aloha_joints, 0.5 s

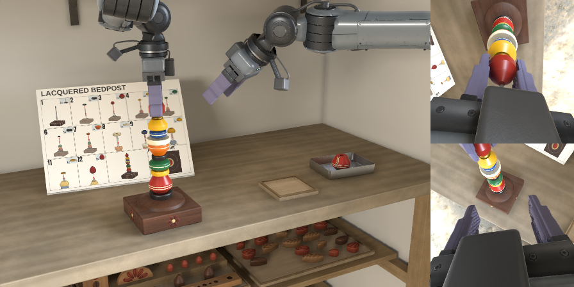R joints -3 14 -37 106 -8 -49 14, 440 11 321, 57 42 -71, 59 -81 -1, 72. L joints 36 3 -18 52 -74 -77 -24, 543 123 275, 0 0 -100, -93 37 0, 36. Torso joints 743. Base. Camera -583 509 566, 86 -41 -30, -43 -90 -2
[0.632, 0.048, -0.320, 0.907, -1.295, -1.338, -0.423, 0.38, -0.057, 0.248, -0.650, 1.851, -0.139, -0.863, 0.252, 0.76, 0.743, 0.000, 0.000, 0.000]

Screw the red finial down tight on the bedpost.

[0.769, 0.140, -0.668, 0.853, -1.371, -1.026, -1.273, 0.28, -0.057, 0.248, -0.649, 1.852, -0.141, -0.864, 0.253, 0.76, 0.743, 0.000, 0.000, 0.000]
